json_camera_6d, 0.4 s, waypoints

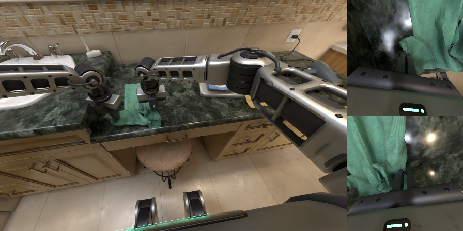R -90 -34 566, -1 56 83, 98 -14 11, 10. L -254 5 530, 1 59 81, 98 16 -14, 3. Base. Head -8 50. Camera 429, 0 -64 -77
{"right": {"position": [-0.090, -0.034, 0.566], "rotation": [-0.175, -0.817, 0.549, 0.984, -0.137, 0.110], "gripper": 0.010}, "left": {"position": [-0.254, 0.005, 0.530], "rotation": [0.213, -0.790, 0.575, 0.977, 0.164, -0.136], "gripper": 0.003}, "base": [0.000, 0.000, 0.000], "head": [-0.139, 0.873]}

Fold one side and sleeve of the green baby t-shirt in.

{"right": {"position": [-0.089, -0.035, 0.566], "rotation": [-0.174, -0.817, 0.550, 0.985, -0.137, 0.108], "gripper": 0.006}, "left": {"position": [-0.254, 0.005, 0.530], "rotation": [0.213, -0.790, 0.576, 0.977, 0.165, -0.136], "gripper": 0.001}, "base": [0.000, 0.000, 0.000], "head": [-0.140, 0.875]}
